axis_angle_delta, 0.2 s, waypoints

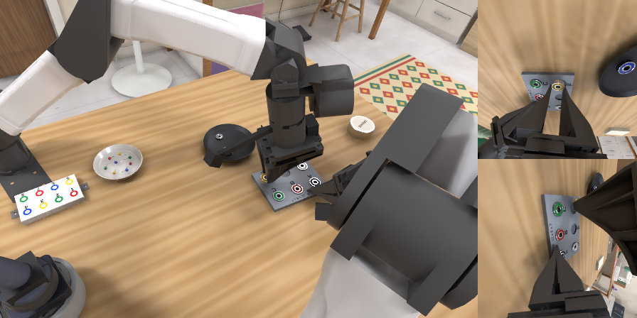R 444 -132 18, 8 73 -68, 9 67 73, 0. L 397 -55 31, 22 -10 -97, 48 88 2, 21. Camera 58 -278 505, 50 45 -74, 72 -69 8

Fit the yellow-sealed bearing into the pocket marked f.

right rotation: -0.99 -0.06 -0.10 0.1
left position: 0.1 -0.1 0.0; rotation: -0.68 -0.72 0.14 0.4; gripper: 1.1
